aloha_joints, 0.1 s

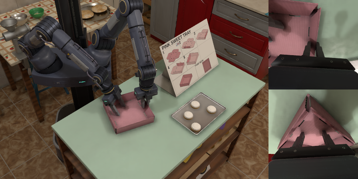R joints -48 66 2 81 -23 22 4, 419 273 18, 21 41 -89, -89 46 0, 60. L joints 16 26 -14 103 -17 43 1, 407 404 30, 0 0 -100, -31 95 0, 16. Torso joints 502. Base. Camera 1361 259 1064, -72 7 -69, 8 100 1
[0.285, 0.460, -0.239, 1.802, -0.298, 0.747, 0.024, 0.15, -0.831, 1.157, 0.043, 1.421, -0.399, 0.385, 0.074, 0.54, 0.502, 0.000, 0.000, 0.000]

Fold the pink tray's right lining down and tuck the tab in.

[0.273, 0.469, -0.240, 1.806, -0.300, 0.739, 0.040, 0.12, -0.827, 1.171, 0.045, 1.417, -0.398, 0.386, 0.073, 0.54, 0.501, 0.000, 0.000, 0.000]
